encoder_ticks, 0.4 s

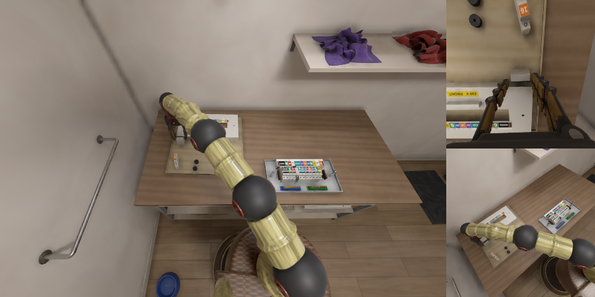R joints -39 64 11 41 0 64 34, 673 519 900, 0 0 -100, -9 100 0, 57. Torso joints 281. Base. Camera 50 205 1758, 54 4 -84, 8 -100 0
1606,2779,2171,2510,2050,2777,2432,57,281,0,0,2048

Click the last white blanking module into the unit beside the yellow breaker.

1605,2772,2176,2518,2046,2768,2435,33,281,0,0,2048
